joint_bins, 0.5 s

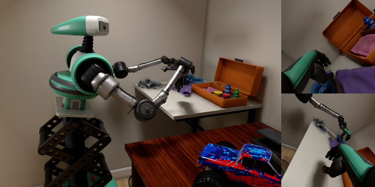R joints 58 29 -19 95 74 -90 -38, 572 -131 103, 14 14 -98, 30 94 18, 27, tips 15 26 124, 21 68 125, 4 68 125, -13 69 121, -28 71 109. L joints 77 15 -33 49 33 -36 -5, 842 173 104, 56 -1 -83, -79 29 -54, 28, tips 15 -25 125, 21 -68 125, 4 -69 125, -12 -69 122, -28 -71 109. Torso joints 189. Base. Camera -102 -1298 498, 33 89 -31, 94 -35 1

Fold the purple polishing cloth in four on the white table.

128 128 128 128 128 128 128 73 128 128 128 128 128 128 128 128 128 128 128 128 128 128 128 133 145 120 145 182 92 72 75 128 128 128 128 128 128 128 128 128 128 128 128 128 128 128 128 128 128 128
